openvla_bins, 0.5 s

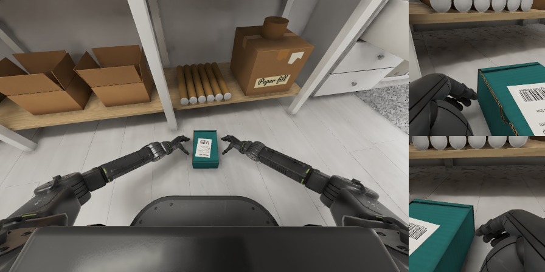R 105 54 755, -67 41 62, 4 -82 58, 80, tips 12 -7 104, 18 85 105, 3 86 105, -10 86 102, -23 82 89. L -91 56 756, 67 40 62, 5 81 -58, 80, tips 12 7 104, 18 -86 105, 3 -86 105, -11 -86 102, -23 -85 87. Base. Head 0 54. Camera 715, 0 -58 -81

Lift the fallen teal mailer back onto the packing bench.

115 132 134 128 128 128 250 128 128 128 128 128 128 128 128 128 128 128 128 128 128 128 141 132 134 128 128 128 252 128 128 128 128 128 128 128 128 128 128 128 128 128 128 128 128 128 128 128 128
